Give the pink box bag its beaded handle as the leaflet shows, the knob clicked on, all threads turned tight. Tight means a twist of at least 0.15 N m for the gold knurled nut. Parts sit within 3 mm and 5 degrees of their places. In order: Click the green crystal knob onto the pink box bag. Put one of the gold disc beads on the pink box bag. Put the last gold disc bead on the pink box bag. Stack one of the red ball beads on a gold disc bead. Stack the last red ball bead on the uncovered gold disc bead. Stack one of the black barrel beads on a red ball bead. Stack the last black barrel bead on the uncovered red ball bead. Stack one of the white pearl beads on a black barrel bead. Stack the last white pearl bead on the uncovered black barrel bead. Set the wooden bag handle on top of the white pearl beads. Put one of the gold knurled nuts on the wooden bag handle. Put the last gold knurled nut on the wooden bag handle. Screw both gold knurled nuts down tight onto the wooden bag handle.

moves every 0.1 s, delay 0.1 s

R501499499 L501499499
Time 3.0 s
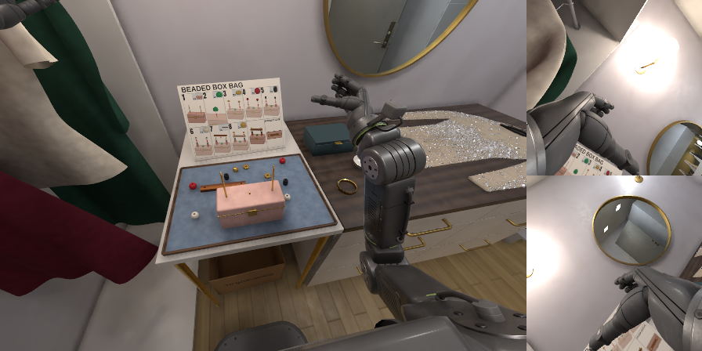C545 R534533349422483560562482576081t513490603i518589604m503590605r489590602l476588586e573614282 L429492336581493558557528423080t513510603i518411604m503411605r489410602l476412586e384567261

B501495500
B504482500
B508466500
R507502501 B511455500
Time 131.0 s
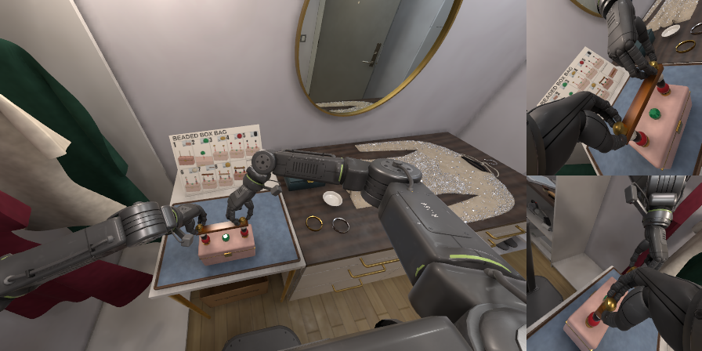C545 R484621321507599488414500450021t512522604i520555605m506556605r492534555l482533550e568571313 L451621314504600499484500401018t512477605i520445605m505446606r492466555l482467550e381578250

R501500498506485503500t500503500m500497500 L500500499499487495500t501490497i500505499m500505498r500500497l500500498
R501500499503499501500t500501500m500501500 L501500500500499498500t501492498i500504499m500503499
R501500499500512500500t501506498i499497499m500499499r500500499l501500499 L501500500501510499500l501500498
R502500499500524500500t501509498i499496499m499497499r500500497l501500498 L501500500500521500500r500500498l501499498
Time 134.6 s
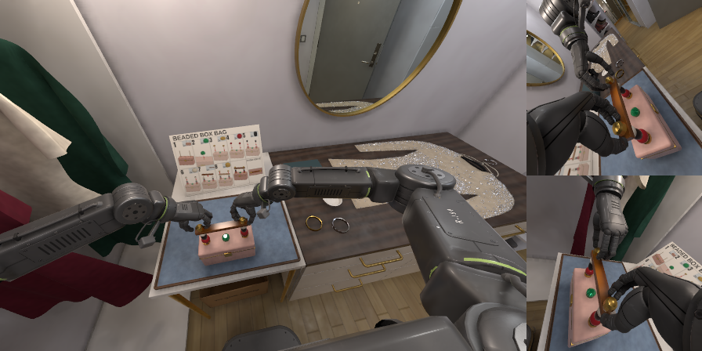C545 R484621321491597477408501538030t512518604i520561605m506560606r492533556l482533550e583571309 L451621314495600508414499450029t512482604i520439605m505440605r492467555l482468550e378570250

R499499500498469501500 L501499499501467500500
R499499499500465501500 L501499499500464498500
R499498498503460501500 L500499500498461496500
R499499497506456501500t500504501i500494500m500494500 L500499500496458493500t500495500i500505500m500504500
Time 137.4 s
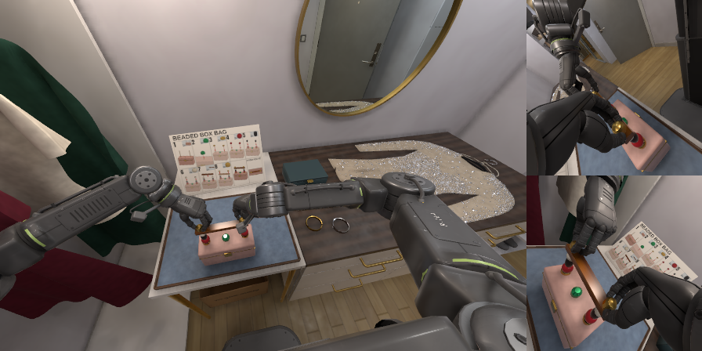C545 R484621321492600495441500580016t512524604i520553605m505553605r492535547l482535543e577578309 L451621314500600491400500506016t513475604i520446605m505447605r492464547l482465543e386574261

R501499499t500499500i500502500m500502500 Lt500502500i500498500m500498500
Rt500498500i500502500m500502500 Lt500502500i500498500m500498500
Rt500498500i500503500m500503500 Lt500503500i500497500m500497500
Rt500495500i500505500m500506500r499500503l500500502 Lt500505500i500496500m500495500r500500502l500501501
Rl500499503 Lr500501503l500502504
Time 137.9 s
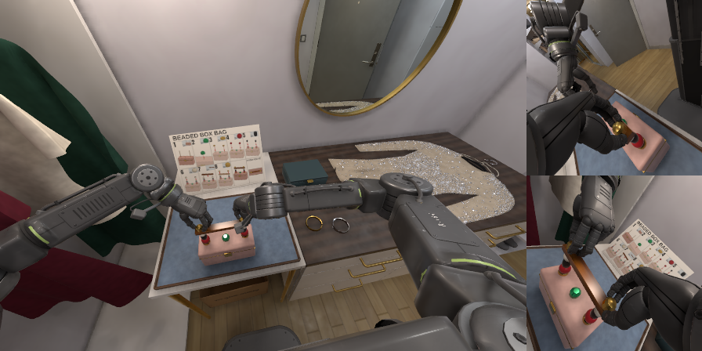C545 R484621321492600495441500581022t512522604i520557605m505556605r492534548l482535543e577578309 L451621314500600491400500507022t513478604i521442605m505443605r492464547l482465543e386574262

Ri500503500r500499503l501498503 Lt499503500i499498500m500497500r500503504
Rr500501503l500499504 Lr500501505
R501499499500496501500r500501503 L501499498502495500500r500501504
R501499500498489502500r500501503 L501499497505487500500i500499500r500499503l500500501
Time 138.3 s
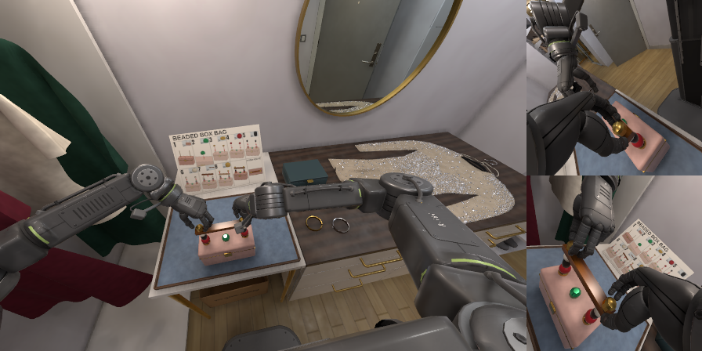C545 R484621321492600495441500581030t512518604i520561605m505561605r492534553l482533548e577577309 L451621314500600491400500507029t513482604i520440605m505440605r492466553l482467547e386574262

R501499500496480504500t501500500l500500501 L501499496508478501500r500500502l500500501
R501499500494473505500l500500501e516486498 L501499496510470501500l500500501
R501499500493469506500 L501499497510467502500l501500502
R501499501493469505500 L501499497509466502500
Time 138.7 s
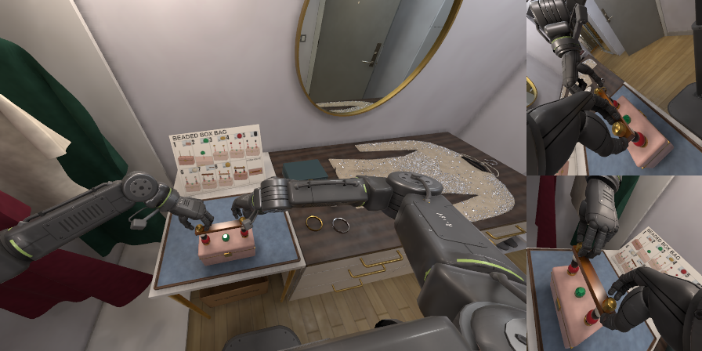C545 R484621321491599488424501564030t513518604i520561605m505561605r492534555l482533549e582574308 L451621314499600500402499480030t512482604i520439605m505440605r492466555l482467548e381572253

R500498502494470504500 L502499498507467502500
R500498502496470503500 L502499498505468502500
R499499501497469502500 L502499499503468501500
R499499500498468501500 L501499499501467500500e500503498
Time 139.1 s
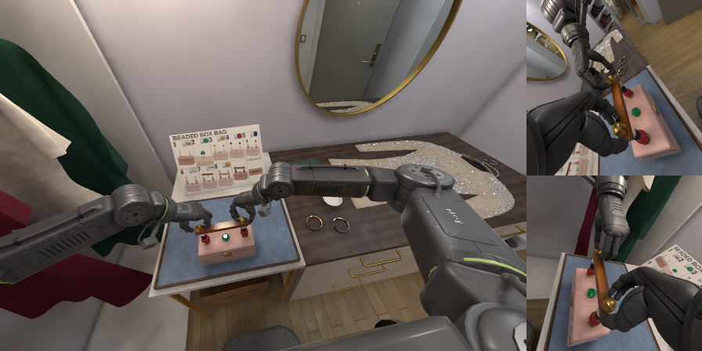C545 R484621321493597478406501533030t513518604i520561605m505561605r492534555l482533550e581571309 L451620314495600507417499445030t512482604i520439605m505440605r492466555l482467550e379572249

R499499498500465501500 L501499500500464498500
R499499497503461501500 L500499500498462496500
R499499497506457502500t500505500i500495500m500496500 L500499500497459494500t500495500i500505500m500504500
R499499497509454502500 L499500500496458491500
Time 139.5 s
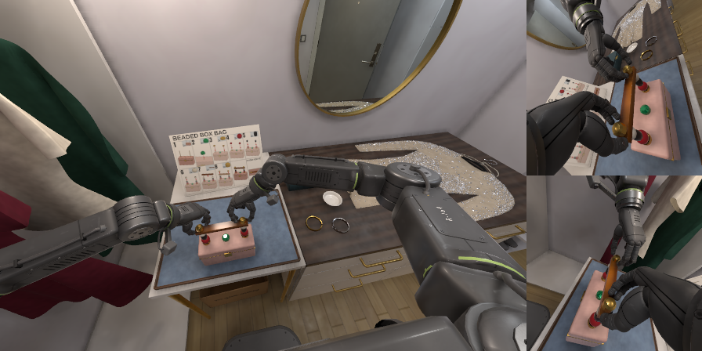C545 R484621321502597477400500492030t513518604i520561605m505560605r492534555l482533550e574572311 L451620314495600503447500415029t512482604i520439605m505440605r492466555l482467550e380575249

R500499497510457503500i500495500m500496500 L499500500496461490500i500505500m500504500
R500500497510463504500t500504500i500496500m500496500e480497506 L499500499497467490500t500496500i500505500m500504500
R501500498507473504500t500501500i500499500m501500500 L500500499499476492500i500502500m500501500
Rt500506498i500498499m500498499r500500499 Lt501493498i500503499m500502499r500500498l500500499
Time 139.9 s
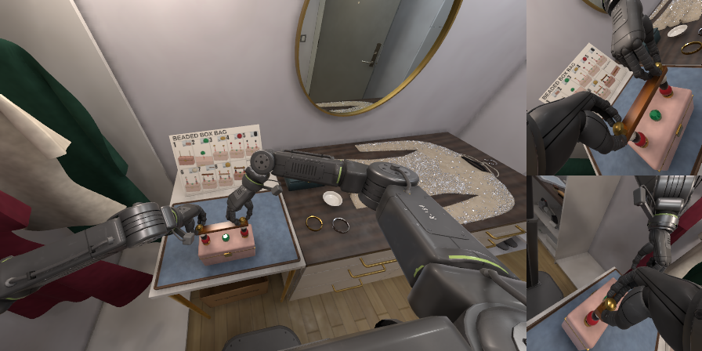C545 R484621321506599490416500446019t513523605i520554605m505555605r492534555l482533550e567572313 L451621314506600499489500401018t512477604i520446606m505445605r492466555l482467550e382579249

R501500499502499501500t500508498i499497499m500498499r500500498l501500498e500496501 L501500499500499498500m500502499l500500498
R501500499501512500500t500504499i500498500m500499500e509496499 L501500499500511500500t501497499i500501499m500501500r500500497
R501500499500523500500m500499500r500500498 L501500500500521500500t501496499i499503499m500502500l500500498
R501500499500532500500t500505499i500497499r500500498l500500498 L501500500500529500500t501494499r500500498l500500498
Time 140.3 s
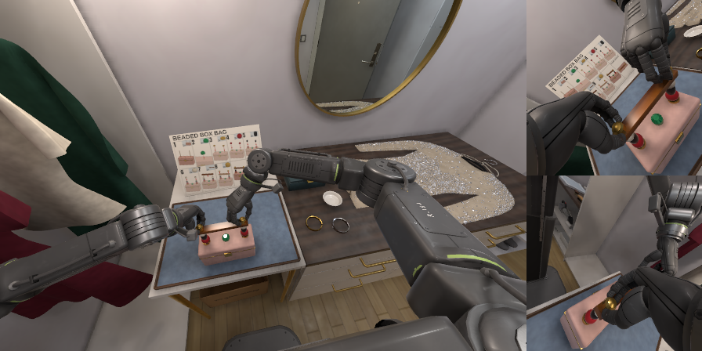C545 R484621321505600493416500445017t513524604i520554605m505554605r492534553l482533548e569571313 L451621314509600499489500401017t513475604i520446605m505446605r492466553l482467548e381578248

R501500499500537500500m500498500r500500498 L501500500500533500500i499504499m500503499r500500498
R501500499500539501500t501506498m500498499r500500498l500500498 L500500499500535500500t500492498m500503499r500500498l500499498
R501499499500538501500t501507498m500497499r499500498l500500498e520491495 L500499500500535500500t500491498r500500498
R501499499500536501500t502508498i499497499r499500498 L500499500500534499500t500491497i500505499m500504498r500500498l500499498
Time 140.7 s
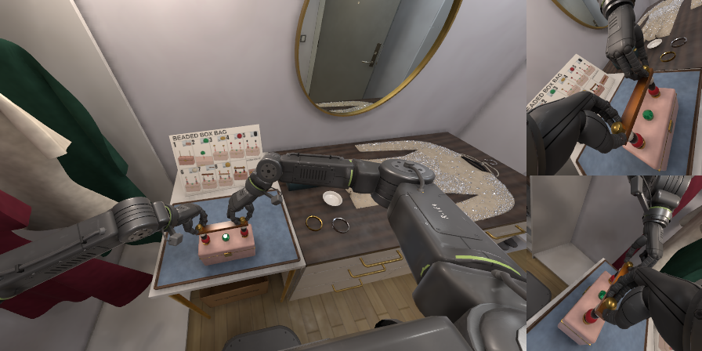C545 R484621321502600492401500485016t512525604i520553605m505554605r492534551l482533546e578570311 L451621314507600495452499412015t513475604i519447605m505446605r492466550l482466545e379574247

R501499499500534501500t502509498i499496499m500496499r500500498l500501498 L501499500501534499500t499490497
R501499499500533500500r500501498 L501499500501534499500r499499498e503495511
R501499499500533500500t502510498i499495499 L501499500501535500500l500499499
R501499499500534500500m500495498r500501499l500501499 L501499500500536500500
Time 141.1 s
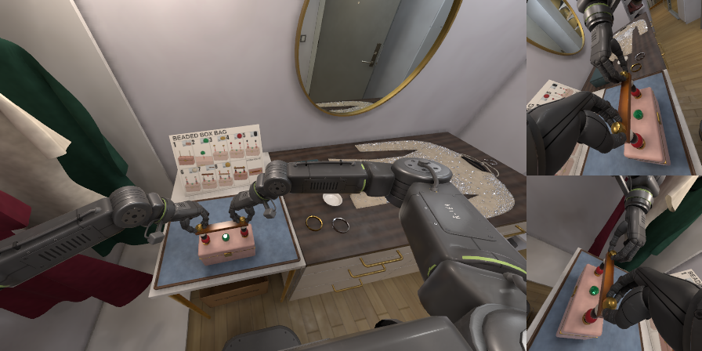C545 R484621321498600492403500525015t513526604i520553605m505554605r492535548l482534544e581568310 L451621314506600493422500438015t513474604i520447605m505446604r492466548l482466544e379572250

R501500499500536501500r500501499 L501499500500538500500
R501500499500538501500 L501499499500540500500
R501499499500536501500e489509502 L502499499500539500500r500499499
R501499499500532500500 L502499499500535500500e515501525
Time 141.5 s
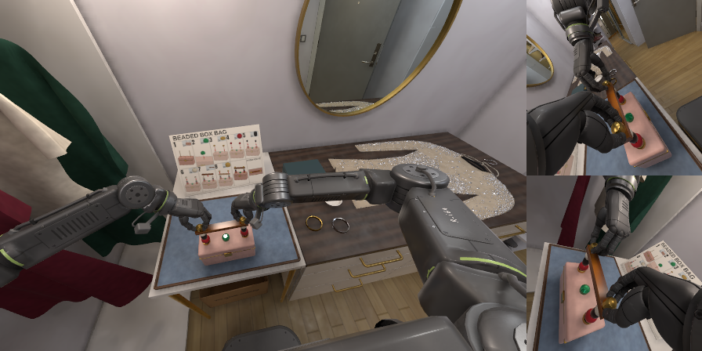C545 R484621321494600493422500563015t513526604i520553605m505554605r492536547l482535543e580573309 L451621314502600491402500478015t513474604i520447605m505446604r491465547l482465543e383574257

R500499499500523500500t501505498i499497499m500498499 L501499499500526500500t500495499i499502499m500502499
R500498499500513500500t500501500i500501500m500501500 L501498499500515501500t501500500i500499500m500500501r500501501
Rt500499500 Lt500501500m500499500
R501498499t500499500i500502500m500502500 Lt500501500i500499500m500498500
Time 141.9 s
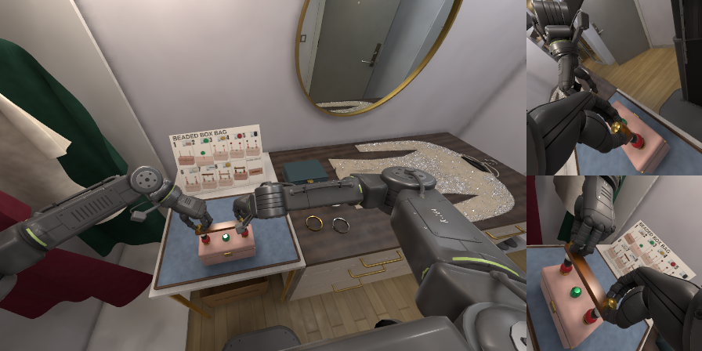C545 R484621321493600495441500581017t512524604i520554605m506554605r492536547l482535543e577574310 L451621314500600491400501507017t514475604i520446605m505446605r492465547l482465543e386574262

Rt501499500i500502500m500502500 Lt499502500i500498500m500497500
Rt501498500i500503500m500503500 Lt499502500i500497500m500497500
Rt500495500i500505500m500504500r500500502l500499503 Lt499505500i500495500m500496500r500500502l500501502
Rm500504500r500499503 Lr500499504l500502503
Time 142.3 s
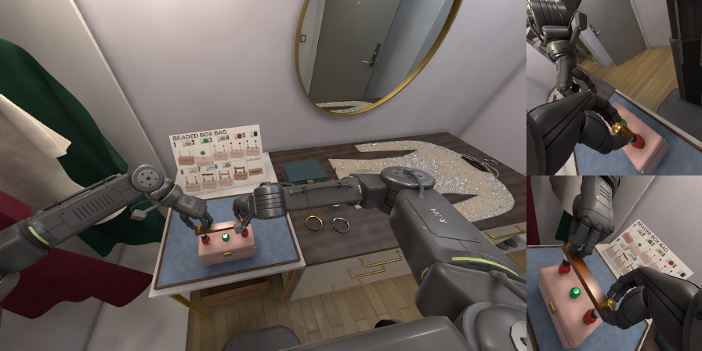C545 R484621321493600495441500581022t513522605i520557605m506557605r492536547l482535543e577574310 L451621314499600491400500507022t513478604i520443605m506442605r492466548l482465543e386574262

Ri500503500r500497504l501498505 L501499499i500497500r500501504l500502505
Rr500499505l500500503 Lm500499500r500500502l500500503
R501499499499497501500m500501501r500500503l500500502 L501499498502496500500t500501500r500500502l500500502
R501500500497490504500r500501503l500499502 L501499498505488500500r500501502l501500501
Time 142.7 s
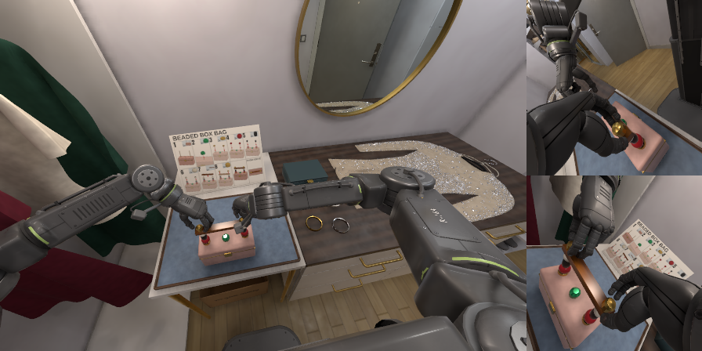C545 R484621321493600495441500581029t512518604i520560605m506560605r492534553l482534548e577574310 L451621314499600491400500507029t513481604i520440605m506440605r492466552l481467548e386574262

R502500500495481506500r500500502l501499502 L500499497509478500500r500501502l501501502
R502500500493474507500 L501499497511470501500r500500502l501500501e483492474
R502499500492470507500 L501499497511467502500l500500501
R501499501492470507500 L501499497510467502500
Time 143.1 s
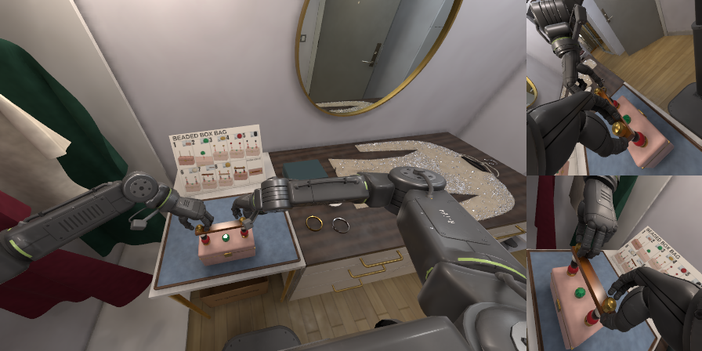C545 R484621321489599487424501565030t512518604i520561605m506561606r492534555l482533550e583571308 L451621314499600501402499481029t513482604i520439605m506440605r492466555l482467549e381571253

R501499502492471506500 L501498498508468502500r500500501
R500499502493472504500 L502499498506469502500
R500499501495472502500 L502499499503468501500
R499499500497469501500 L502499499501467500500
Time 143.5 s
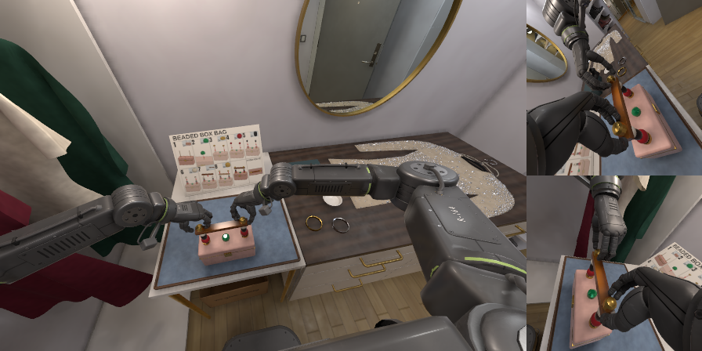C545 R484621321491596474407501536030t512518604i520561605m506561606r492534555l482533550e582569309 L451620314494599508416500446029t513482604i520439605m506440605r492466556l482467550e378571249

R499499499500465501500 L501499500499464499500
R498499498503459501500 L500499500498461497500
R498499497507455501500t500505500i500496500m500494500 L500499501496458493500t500496500i500504500m500504500
R499499496512452503500e470502509 L500499500496457490500
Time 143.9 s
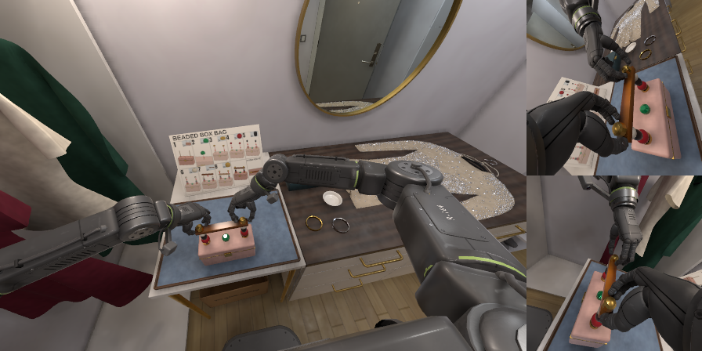C545 R484621321501596472400500494030t512518604i520560605m506561606r492534555l482533550e574572312 L451620314493600504446500416029t513482604i520440605m506440605r492466556l482467550e380575249

R500499496514454505500t500505500i500496500m500494500e475500507 L499500500496460488500t500496500i500505500m500504500
R501499497513461506500t500504500i500496500m500496500e481499505 L499500499497467489500t500496500i500505500m500504500
R501500497510472505500t500502499i500499500m500498499 L499500499499476491500m500504500
Rt501506498i499498499m500497498r500500499l500500499 Lt500499500i499500500m500499500
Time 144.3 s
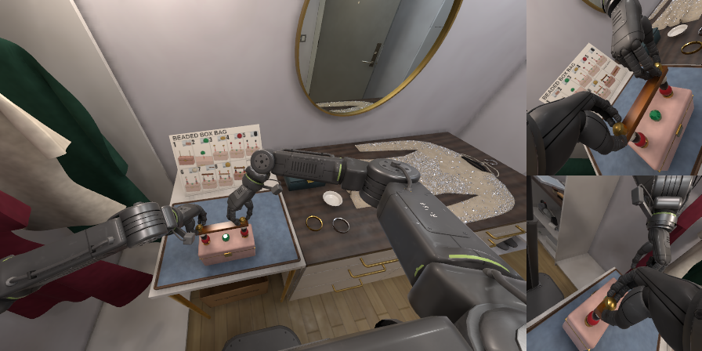C545 R484621321506599489416499446018t513524605i520555605m506554606r492534555l482533550e567571313 L451620314506600499488500401019t513477604i520446605m506445605r492466556l482467550e382579250

R501500498503499501500t500505498r500500497l500500498 L501500499500499498500t501496499i499501499m500500499r500500499
R502500499501512500500t500504499 L502500499500510500500t501491498i499504499m500502499r500500497l501500498
R502500499500523500500m500498500l500500498 L501500499500521500500t501490497i500505499m499504499
R502500499500533500500i500499500r500500498l500500498 L501500500500529500500t501489497i500505499m499504499
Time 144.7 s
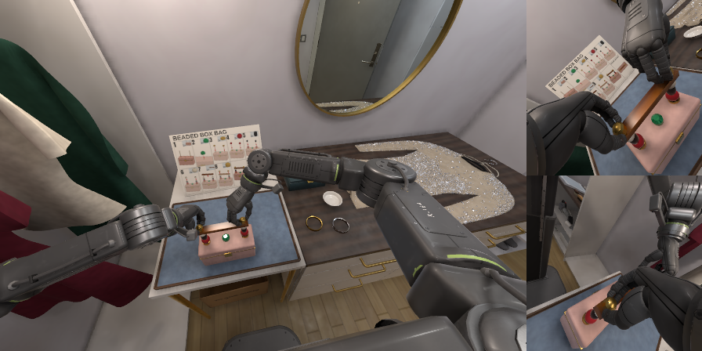C545 R484621321505600493416500446017t513525604i519555604m506554605r492534552l482533548e570572313 L451621314509600499489500401016t512476604i519446605m505447604r492466554l482467549e381578248

R502500499500537500500t501505499i500498500m500497499r500500498e525494494 L501500500500534500500i499506498m500504499r500500498l501500498
R502500499500539501500t502506499i500497500m500496499r500500498l501501498 L501500500500535500500t500492498r500500498
R502499499500537501500t502507498r500500498 L501499500501535500500t500490497r500500498l500500498
R501499499500535501500t502508498i499496499m499495498r500501498l500501498 L501499500501534500500t500492498i500505499m500502500r500500498l500500498e499489506
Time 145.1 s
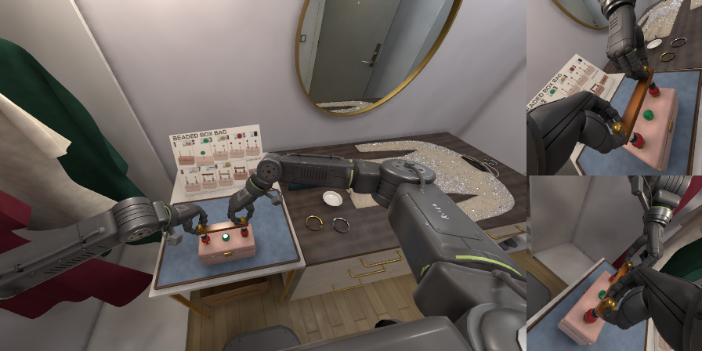C545 R484621321502600492401500486016t512526604i520554605m506553605r492534550l482533546e578569311 L451621314508600495452499412015t513475604i519447605m505448604r492467551l483467547e379574247

R501499499500534501500t502509498 L501499500501533500500t500491498m500503499r500500498
R501499498500533501500r500501498 L502499500500533500500i499506499r500500498l500500498
R501499498500533500500t502510498i500495499m500495499l500501499 L502499499500535500500t500494499i499504499m500502500r500499498
R501499499500534500500 L502499499500537500500t500493498i499505498m500502499l500499499
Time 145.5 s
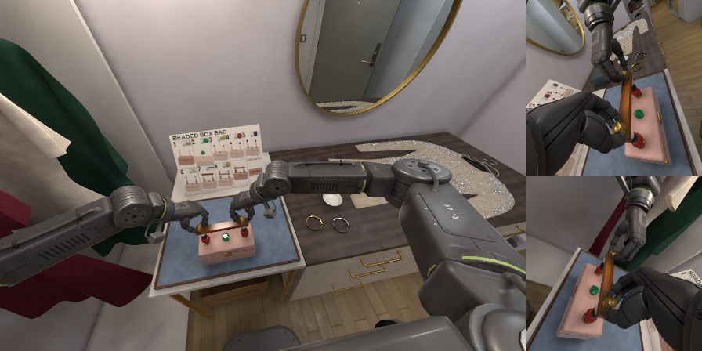C545 R484621321498600492403500525015t512526604i519554605m505553605r492535548l482534544e581569310 L451621314505600493422500437015t513475604i520447605m505448604r492467549l482467544e379572250

R501499499500536500500t503510497r499501499l500501499 L501500499500539500500
R501499499500538501500 L501500499500540500500t500491498r499499499
R501499498500536501500t503509497e489514500 L501499499500539500500t500491497m500503499l500499499
R500499499500532500500t502508498i499496499m500496498 L502499499500535500500t500490497i499506498r500499499
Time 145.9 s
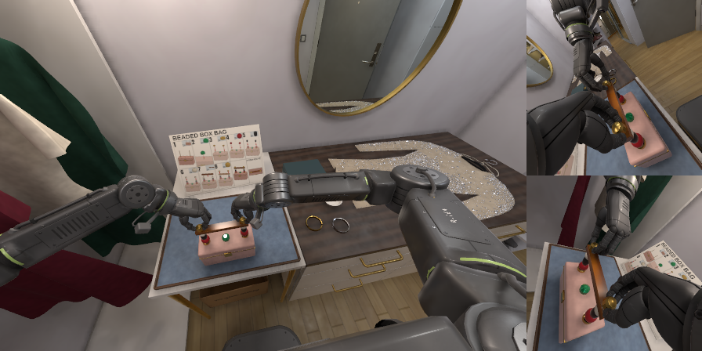C545 R484621321494600493422500563014t512526604i520554605m505552605r491536547l482535543e580574309 L451621314502600491402500478015t513475604i520447605m505448604r492465548l482466543e383573257

R500499499500524500500t501504499i499498499m500498499 L501499499500526500500t500495499i500503500m500502500e511496520
R500498499t500501500i500501500m500501500 L501498499t500501500i500500501m500500499r500501501l500501501
Rt500500499 L501498498500506500500i500499500m500499500r500501501
Rt500499500i500502500m500502500 Lt500501500i500498499m500498500
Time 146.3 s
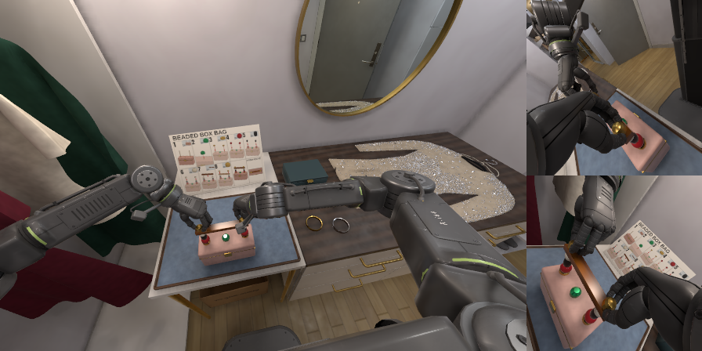C545 R484621321492600495441499581017t512524604i520554605m505553605r491536547l482535543e577576309 L451621314500600491400500507017t513476604i520446606m505447604r492466548l482466543e386572262

Ri500503500m500503500 Lt500502500i500498499m500497500
Rt500498500i500503500m500503500 L500499499t500502500i500497500m500497500
Rt501495500i500505500m500507500r500499503l501498502 Lt500504500i500496500m500495500r500500502l501500501
Rt501495500l500499502 Lt500504500i500496500r500500505l501501503
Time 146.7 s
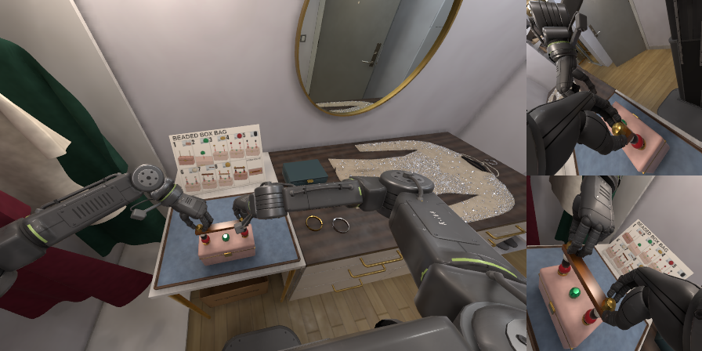C545 R484621321493600495441500581022t512522604i520557605m505556605r491536547l482535543e577576309 L451620314500600491400500508022t513478604i520443605m505444604r492466548l482466544e386572262

Rr500498504l500499505 Lm500496501
R501499499499496501500m500501500r500499505l500499504 L501499499502495500500r500501503
R501499499497489503500l500500502 L500499498506487500500r500500502l500500503
R501499499495481505500l500500501 L500499497509478500500r500500502
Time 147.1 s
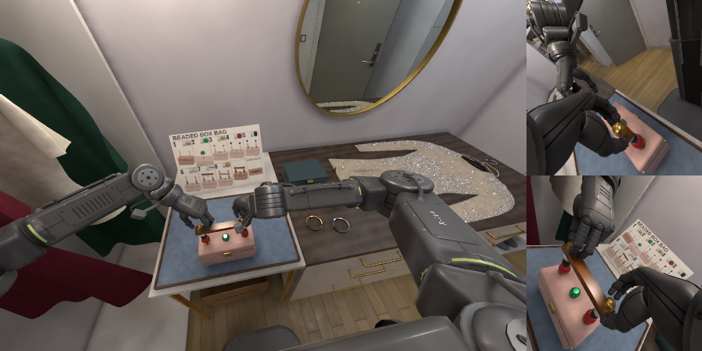C545 R484621321492600494439500579030t512518604i520561605m505561605r491534553l482533548e578576309 L451620314500600492400500505029t513482604i520440605m505439605r492467553l482467547e385572260

R501500499494473506500r500500502l501500501 L500499497512471502500
R501499500493470506500l501499502 L501499497512467502500r500500501l500500501
R501499501493469506500l501500501e507485501 L502499497511467503500r500500501l500500501
R501499502494470505500l500500501 L502499497508468502500
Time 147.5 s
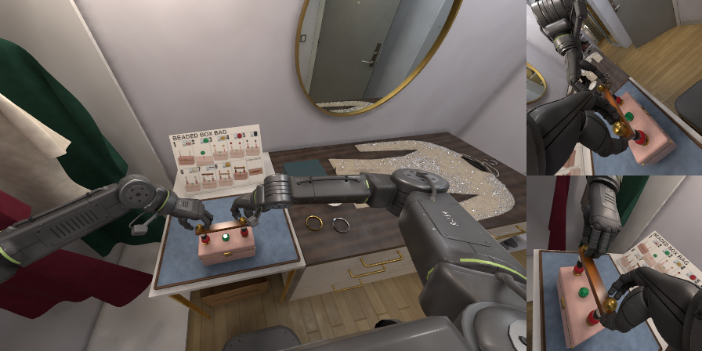C545 R484621321490598484418501557031t512518604i520561605m505561605r491534555l482533549e583572308 L451621314498600505404499471029t513482604i520440605m505439605r492466555l482467549e379571252

R500499502495471503500 L502499498506470502500
R500499501496470502500 L502499499504469501500
R499499500497469501500 L501499500502467501500
R499499499500465501500 L501499500500464499500
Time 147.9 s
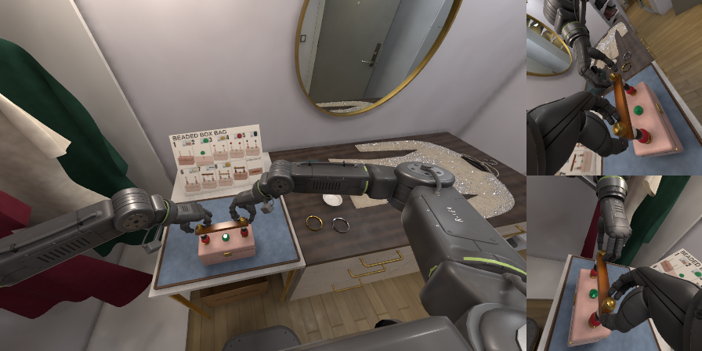C545 R484621321494597475403501525031t512518604i520561605m505561605r491534555l482533550e580570310 L451621314492599509421500439029t513482604i520440605m505439605r492466555l482467550e378572249

R498499498503460501500 L501499501498460496500
R499499497507456501500t500505500i500496500m500495500 L500499500496458492500t500496500i500504500m500505500
R499499497510453502500 L499499500495457489500
R500499497512456504500i500496500m500495500e475500507 L498500500495460487500t500496500m500505500
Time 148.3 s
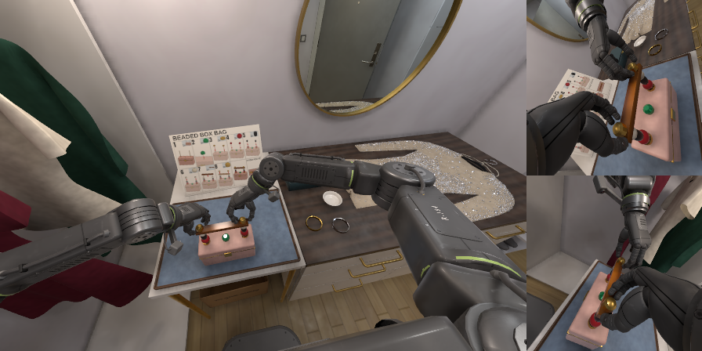C545 R484621321504598479402500479026t513520604i520559605m505559605r491534555l482533550e572572312 L451620314495600503457500410025t513480604i520442605m505442605r492466555l482467550e380576250

R501499497511462505500t500504500i500496500m500495500 L499500499497466488500t500496500i500503500m500504500
R501500497508473504500t500504500i500496500 L500500499498476491500i500503500
R501500498504485502500t500503499i500499500m500498499 L501500499499486495500t500499500i500499501m500501500
R501501499502499501500t501507498i499498499m500497498r500500498l501500498 L501500500500499498500t501496499i499500500m500502499r500500499l500500499
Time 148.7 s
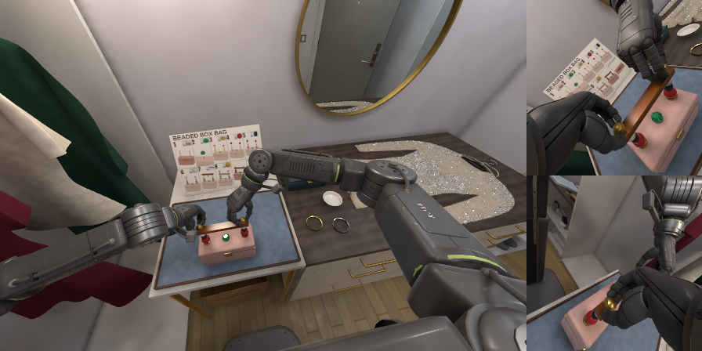C545 R484621321506600492420500441018t513524605i520554605m505553605r491534555l482533550e567572313 L451621314508600499494500400018t512477604i520445605m505447605r492466555l482467550e382580250

R501500499501512500500t501511497i499496499m500496498 L501500499500510500500t501491497i499503499m500504498r500500497l501500498e496492498
R501500499500524500500r500500497 L501500499500521500500t501489497m500504498
R502500499500533500500m500495498l501500498 L501500500500529500500t501492498l501500498
R501500499500537501500t501511497r500500498e526493494 L501500500500534500500r500500498l501500498
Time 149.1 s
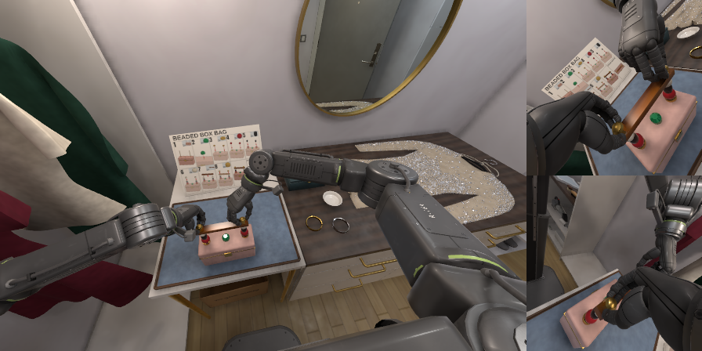C545 R484621321505600492412500453016t513525604i520553605m505553605r491534553l482533548e572572312 L451621314508600498481500402015t513475604i519446605m505448604r492466553l483467548e380576248

R501500499500538501500t501509498m500496499r500500498l500500498 L501500500500535500500t500492498r500500498
R501500499500537501500t501510498m499495499r500500498l500500498 L501499500501535500500r500500498l500500498
R501500499500536501500t501511497i499496499r500500498 L501499500501534499500t500490498i500504499m500505499r500500498l500500498
R501500499500534501500r500500498l500501498 L501499500501533499500r500500498
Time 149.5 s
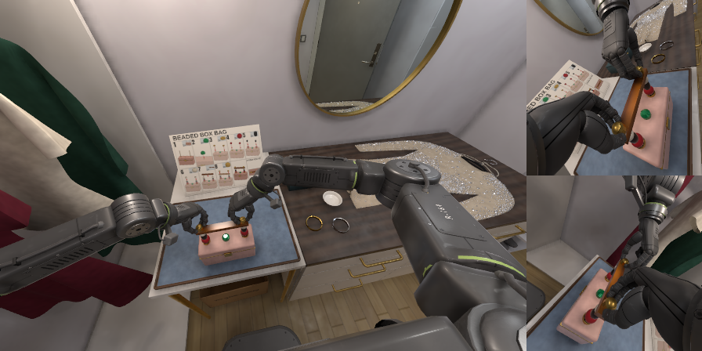C545 R484621321501600492400500496015t512525604i520553605m505553605r492533551l482533545e579569311 L451621314507600495443500418015t513475604i519446605m505448604r492466551l483467546e378573248

R501500499500533500500r500501498 L501499500500533500500r500500498l500499498
R501500499499533500500 L501500500500535500500
R501500499500534500500 L501500500500537500500
R501500499500536501500 L502500499500539500500t500490497r499499499l500499499
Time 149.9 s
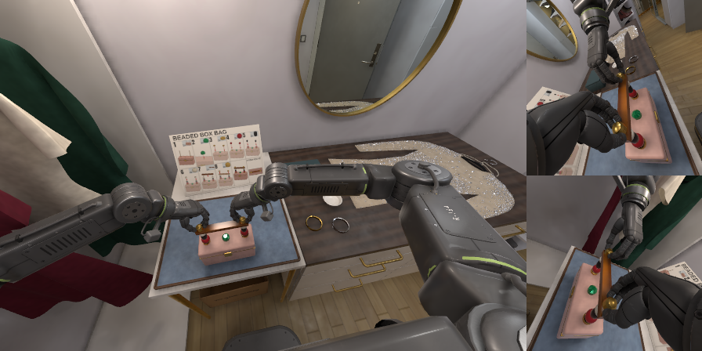C545 R484621321497600492406500535015t512525604i519553605m505553605r492534549l482534544e581571309 L451621314505600492416500446015t513475604i520446605m505448605r492467549l482466544e380572252

R501500499500538500500t501510497r500501499l500501499 L502499499500540500500
R501500499500536500500 L501499499500539500500
R501500499500532500500 L501499499500535500500e514500524
R501499499500524500500t501505499i500498499m500498499 L501499499500526500500t500495499i500502500m500503499
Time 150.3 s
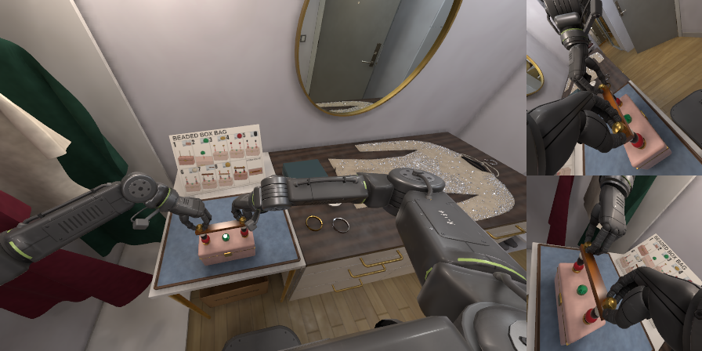C545 R484621321494600494429500570015t512525604i519553605m505553605r492535548l482535543e579576309 L451621314501600491401500490015t513474604i520446605m505448605r491466548l482466543e385574259

Rt500501500i500501500m500501500r500499501l500499501 Lt500501500i500501500m500501500
Rt500499500 Li500499500m500499500
R501499499t500499500i500502500m500502500 Lt500501500i500498500m500498500
Rt500498500i500502500m500502500 Lt500502500i500498500m500497500
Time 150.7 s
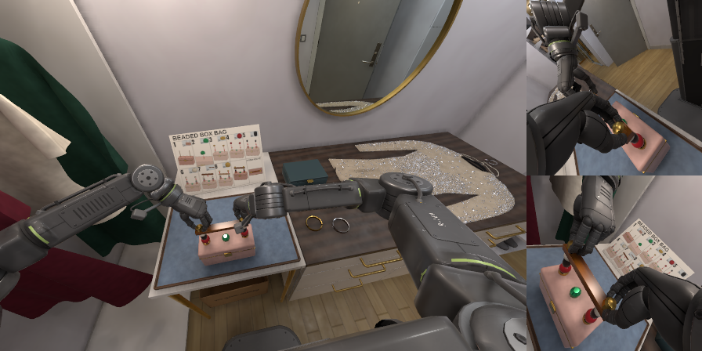C545 R484621321493600495441500581018t512524604i520555605m505554605r492534549l482534544e577577309 L451621314500600491400500507018t513476604i520444605m505447605r491466548l482465543e386573262

Rt500498500i500503500m500503500 Lt500503500i500497500m500497500
Rt500495500i500504500m500506500r500500502l500500501 L501499499t500505500i500496500m500493500r500500502l500500502
Ri500504500r500500503l501498502 Lr500501503l500501503
Rl501499504 Lt499503500l501502503
